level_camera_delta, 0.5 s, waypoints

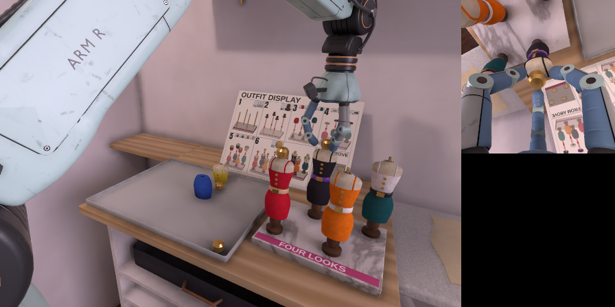R 221 173 549, -1 100 -1, -13 1 99, 36, tips 0 -26 146, 23 13 147, -23 13 146. Base. Camera 385, 1 36 93, 100 -3 0

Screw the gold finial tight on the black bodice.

R499499499501377501492t500505499i493496497m506497499 B500500500
